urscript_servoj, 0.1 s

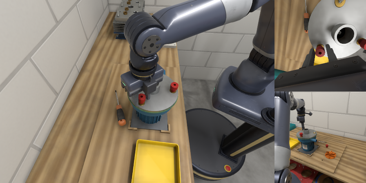R joints -54 45 53 0 82 -101, 397 456 214, 0 0 -100, -43 -90 0, 35. Torso joints 518. Base. Camera 262 693 596, 33 -52 -78, -85 -53 0
servoj([-0.9338, 0.7809, 0.9244, -0.0014, 1.4317, -1.7640])
rq_move(173)
set_torso([0.518])
set_base([0.000, 0.000, 0.0000])

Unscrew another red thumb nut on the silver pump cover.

servoj([-0.9329, 0.7784, 0.9292, -0.0007, 1.4237, -1.2309])
set_base([0.000, 0.000, 0.0001])
